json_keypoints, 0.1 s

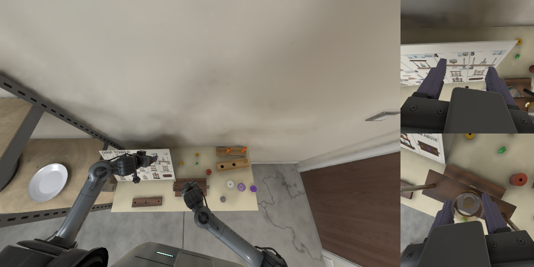R 244 84 203, 24 23 -94, 70 -71 1, 50. L 348 331 294, 42 0 -91, 0 -100 0, 69. Base. Head 11 66. Camera 218 11 1038, 40 8 -91, 19 -98 0
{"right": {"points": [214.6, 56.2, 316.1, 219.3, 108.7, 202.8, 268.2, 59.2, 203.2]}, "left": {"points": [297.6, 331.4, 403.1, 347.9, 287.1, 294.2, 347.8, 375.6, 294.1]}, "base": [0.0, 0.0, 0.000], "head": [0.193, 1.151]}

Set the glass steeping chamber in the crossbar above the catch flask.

{"right": {"points": [214.9, 55.7, 302.1, 222.8, 105.0, 189.0, 264.9, 62.6, 189.2]}, "left": {"points": [297.7, 331.5, 403.2, 348.1, 287.1, 294.3, 348.0, 375.6, 294.2]}, "base": [0.0, -0.2, 0.000], "head": [0.191, 1.150]}
